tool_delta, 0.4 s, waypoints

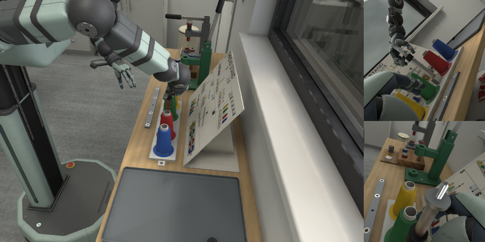R -12 512 789, -41 88 24, 56 3 83, 36, tips 13 15 104, 20 64 105, 6 64 105, -9 34 55. L -200 593 965, 34 87 -36, -61 49 62, 81, tips 13 11 103, 20 -89 104, 5 -89 105, -8 -34 56. Base. Camera 1430, 4 62 78, 100 -7 0

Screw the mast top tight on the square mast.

R502500501537491448488t500508500i500494500m500494500r500500500 L499501500500500500500t500500500i500500500m500500500r500500500 B500500500
